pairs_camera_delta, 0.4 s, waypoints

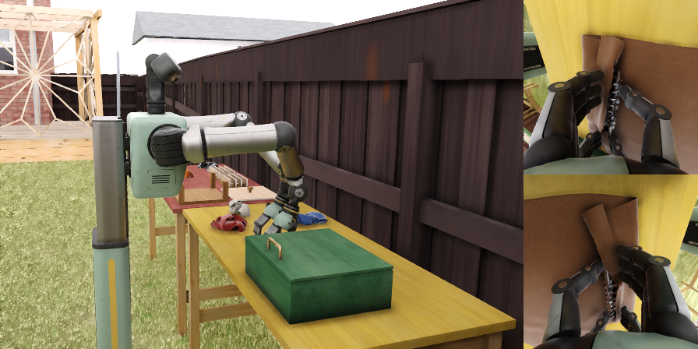R 50 282 1847, -37 93 4, -87 -34 -35, 19, tips 0 -19 144, 23 15 146, 0 18 147, -23 16 146. L 8 255 1980, -44 90 3, 84 40 36, 25, tips 0 22 144, 23 -19 146, 0 -21 147, -23 -21 147. Base. Camera 634, 1 -98 -18

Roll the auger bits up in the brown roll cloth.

R: position x=+3 y=+1 z=+2 rotation rx=-0.8 ry=-0.4 rz=+2.8 grip=-8 thumb thumb_x=+0 thumb_y=+4 thumb_z=-1 index index_x=+0 index_y=-1 index_z=+0 middle middle_x=+0 middle_y=-3 middle_z=-1 ring ring_x=+0 ring_y=-2 ring_z=-1 | L: position x=+3 y=+1 z=+1 rotation rx=-1.2 ry=-0.7 rz=+3.3 grip=-20 thumb thumb_x=+0 thumb_y=-4 thumb_z=-1 index index_x=+0 index_y=+2 index_z=+0 middle middle_x=+0 middle_y=+5 middle_z=-1 ring ring_x=+0 ring_y=+3 ring_z=-1 | base forward=+0 left=+0 turn_left=+0.0
